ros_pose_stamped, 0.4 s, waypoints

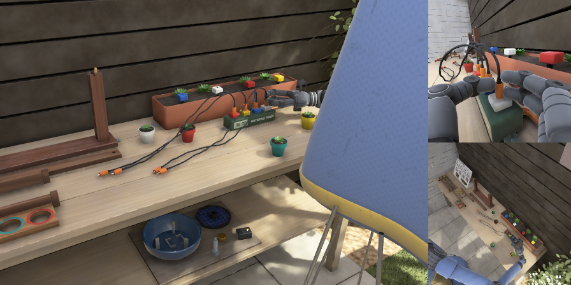R 765 -635 87, 68 73 1, 73 -68 -11, 9, tips 0 -18 158, 15 11 159, -15 16 160. Base. Camera -83 630 687, 59 -66 -47, -74 -67 2
pose: {position: {x: 0.7653, y: -0.6346, z: 0.0869}, orientation: {x: -0.662, y: -0.243, z: -0.634, w: 0.319}}
gripper: {position: 0.0087}
thumb: {thumb_x: 0.0000, thumb_y: -0.0176, thumb_z: 0.1577}
index: {index_x: 0.0152, index_y: 0.0107, index_z: 0.1590}
middle: {middle_x: -0.0152, middle_y: 0.0164, middle_z: 0.1601}
base: {forward: 0.0000, left: 0.0000, turn_left: 0.000}

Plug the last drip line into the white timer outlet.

pose: {position: {x: 0.7462, y: -0.6546, z: 0.0904}, orientation: {x: -0.661, y: -0.241, z: -0.634, w: 0.321}}
gripper: {position: 0.0254}
thumb: {thumb_x: 0.0000, thumb_y: -0.0241, thumb_z: 0.1586}
index: {index_x: 0.0152, index_y: 0.0216, index_z: 0.1599}
middle: {middle_x: -0.0152, middle_y: 0.0246, middle_z: 0.1599}
